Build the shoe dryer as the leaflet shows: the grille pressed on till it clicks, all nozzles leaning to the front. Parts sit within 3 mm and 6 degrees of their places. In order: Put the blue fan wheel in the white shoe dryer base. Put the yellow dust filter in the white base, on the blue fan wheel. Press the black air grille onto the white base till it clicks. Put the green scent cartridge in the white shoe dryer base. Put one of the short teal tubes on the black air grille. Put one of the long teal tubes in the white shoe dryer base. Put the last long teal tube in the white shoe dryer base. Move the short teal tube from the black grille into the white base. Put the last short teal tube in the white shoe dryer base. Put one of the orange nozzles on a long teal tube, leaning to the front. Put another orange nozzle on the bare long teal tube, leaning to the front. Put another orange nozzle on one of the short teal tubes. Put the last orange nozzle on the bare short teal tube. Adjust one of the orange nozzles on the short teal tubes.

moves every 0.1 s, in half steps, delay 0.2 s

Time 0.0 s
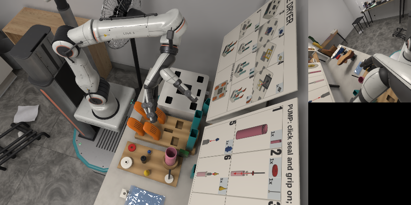C560 R510663336544545422413543475136t521485675i530648677m506649678r482650673l460647646e411643400

hold
B495500500
B484500500
R496498501 B468500500
B455500500
B447500500
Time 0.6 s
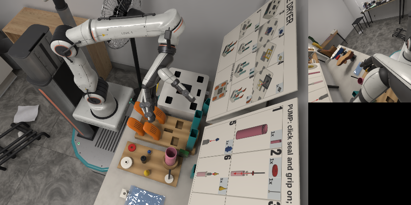C560 R506663337544545422413542475136t521485675i530648677m506649678r482650673l460647646e409643401

B444500500
B446500500
B454500500
B465500500
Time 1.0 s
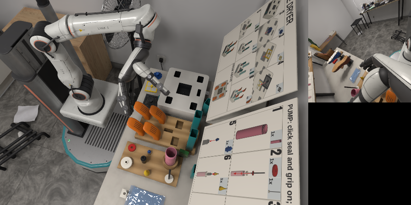C560 R484663344544545422413543475136t521485675i530648677m506649678r482650673l460647646e388643407

B480500500
hold
hold
hold
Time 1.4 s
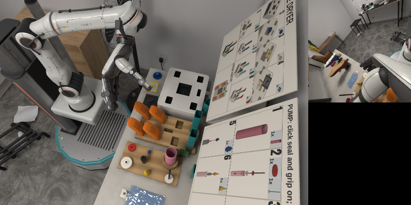C560 R471663348544545422413543475136t521485675i530648677m506649678r482650673l460647646e373643412

hold
hold
Rm500499500
Ri498500500m500483501r500491501l500499501
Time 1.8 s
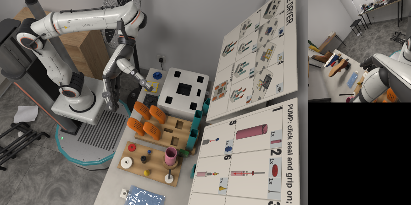C560 R472663348544545422413543475136t521485675i530648677m506649678r482650673l460647646e373643412

Ri495500500m501438482r500454496l502475509
Ri493500499m502420447r502415462l507431500
Ri494500499m503441437r503426433l510413463
Rm502478455r502463433l506443435
Rr502493462l502482444
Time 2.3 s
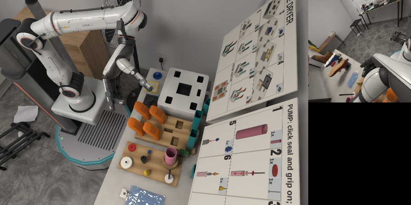C560 R472663348544545422413543475110t521484675i525648677m507584655r483594664l463612655e373643412

Rm500499491l500501475
Rm500500494l501500497
Rr500500498l501500497
hold
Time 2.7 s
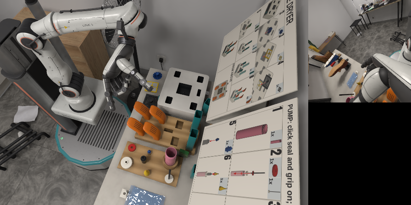C560 R472663348544545422413543475099t521484675i522648676m509562609r486557596l469555588e373643412

R500500500t500503501i500490502
R502504511499496503500t500508501i500484502
R509512525499492506500t500511501i500483501
R521528543497486509500t500512500i500487500
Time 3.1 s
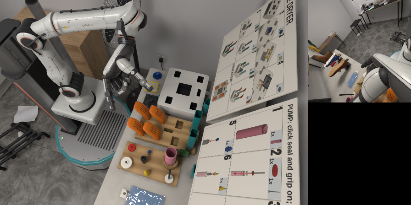C560 R472663348544545422413543475099t521484675i522648676m509562605r486557594l470555585e373643412

R534544555493480514500t500512500i500487500
R538546554488476518500t500512500i500487500
R537544550485472517500t500513500i500487500
R533538543482470517500t500512500i500488500
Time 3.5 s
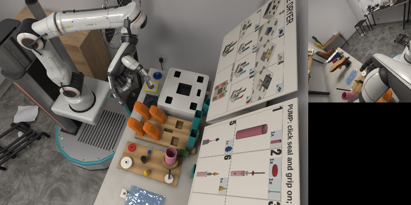C560 R475668355548546425413537468074t522498677i522626678m509562605r486557594l470555585e373643412

R529532536484470515500t500511500i500488500
R528530535485470517500t500511500i500488500
R525528531485470517500t500511500i500489500
R525526527484470515500t500510500i500489500
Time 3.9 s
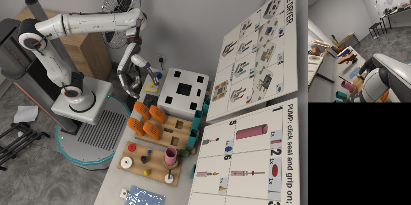C560 R485677367558543431419518444048t522516677i522608678m509562605r486557594l470555585e373643411

R524524525486470514500t500510500i500489500
R524524525487468516500t500511500i500495500
R524524525487468516500t500511500i500495500
R522522526486468514500t500511500
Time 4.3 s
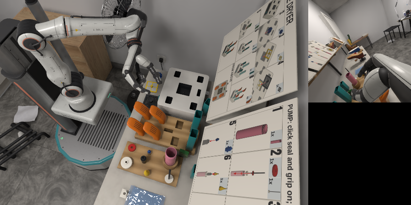C560 R491683374567542439432501426027t522529677i522594678m509562605r486557594l470555585e372643410

R521520525486470514500t500502499i500496499
R522520522487470516500t501513496i502484495m500500497r500501497l500501497
R522520522487468516500t499503500i499500500m500500501r500501500l500501500
R522520522487468516500t499500501m500500501r500500501l500500501
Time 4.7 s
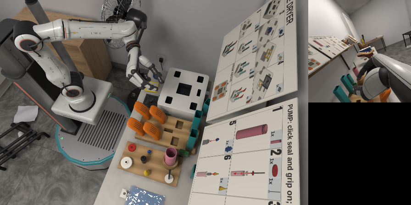C560 R497689380575545451452485414013t522541676i522589678m509562605r486557594l470555585e368644409

R522520522487468516500t499498502
R522518522487468513500t501508498i501491498m500500498r500500498l501500499
R520516523487468513500t500501500i500501500m500499500r499500500l501500500
R520516523487470516500m500500501r500500501
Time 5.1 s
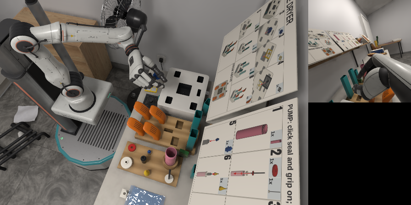C560 R502693385578549462473472408009t521544676i522587678m509562606r486557594l470556585e365644408

R520516523487470516500m500500501r500500501
R522518522487468516500
R520518523487468516500
R517516522486468514500
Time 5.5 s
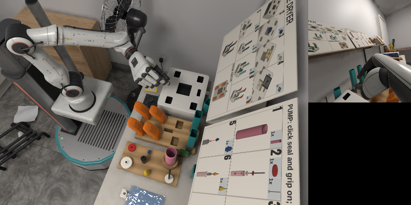C560 R507698392580555475498460408007t521546676i522587678m509562606r486557594l470555585e361645407

R517514522486470514500
R517514522486470514500
R518514524486470514500
R515514523486468514500
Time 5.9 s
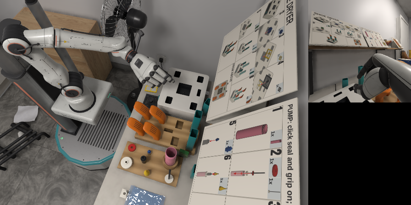C560 R511703398577562487525452416008t521545676i522588678m509562606r486557594l470555585e357646407

R515512523486468514500
R513512523486470514500
R511512524486470514500
R509512525486468512500
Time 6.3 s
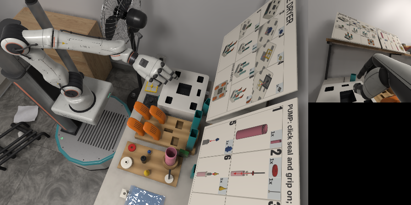C560 R515708405570571497551447433009t521545676i522588678m509562606r486557594l470555585e355646408

R508512523486468512500
R505512523484468513500
R505510523484468513500
R504510524486468512500
